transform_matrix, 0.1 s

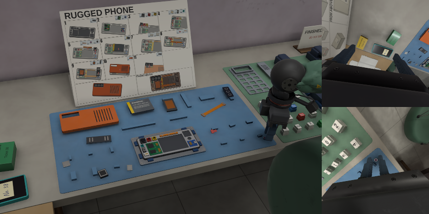R 545 -399 785, 0 0 -100, -80 59 0, 18. L 784 422 998, 0 0 -100, 0 -100 0, 110. Camera 34 266 1506, 67 -38 -64, -47 -88 4
right matrix: -0.595 -0.804 0.001 0.545 -0.804 0.595 0.000 -0.399 -0.001 -0.001 -1.000 0.785; gripper: 0.018
left matrix: 1.000 0.000 -0.002 0.784 0.000 -1.000 0.001 0.422 -0.002 -0.001 -1.000 0.998; gripper: 0.110

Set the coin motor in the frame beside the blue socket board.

right matrix: -0.616 -0.788 0.000 0.546 -0.788 0.616 0.000 -0.400 0.000 0.000 -1.000 0.782
left matrix: 1.000 0.001 -0.001 0.783 0.001 -1.000 0.002 0.422 -0.001 -0.002 -1.000 0.998
